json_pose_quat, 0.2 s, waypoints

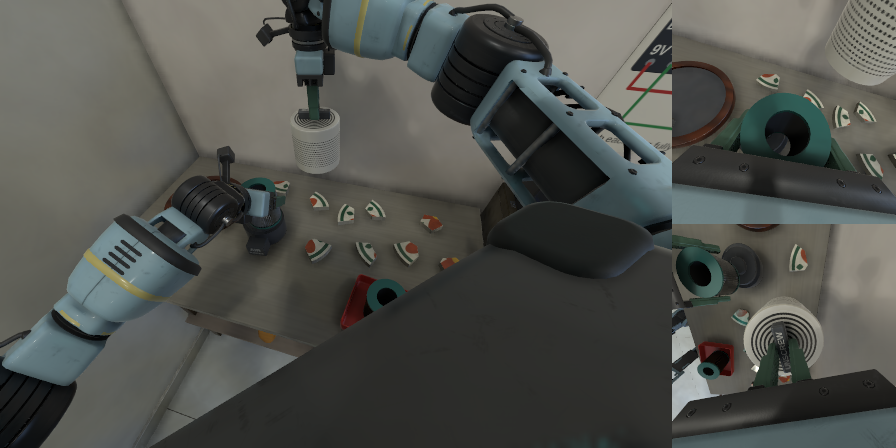R 651 -267 1071, 0 0 -100, 87 -50 0, 15. L 614 -101 920, 57 -49 -66, -66 -75 -1, 82. Base. Head -30 51. Camera 159 -38 1350, 54 -31 -78, -50 -87 0
{"right": {"position": [0.651, -0.267, 1.071], "rotation": [0.000, 0.866, 0.501, -0.001], "gripper": 0.015}, "left": {"position": [0.614, -0.101, 0.920], "rotation": [0.142, 0.852, -0.324, 0.387], "gripper": 0.082}, "base": [0.000, 0.000, 0.000], "head": [-0.521, 0.894]}

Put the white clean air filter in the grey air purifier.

{"right": {"gripper": 0.000}, "left": {"position": [0.650, -0.099, 0.914], "rotation": [0.133, 0.859, -0.301, 0.392], "gripper": 0.072}, "head": [-0.520, 0.894]}
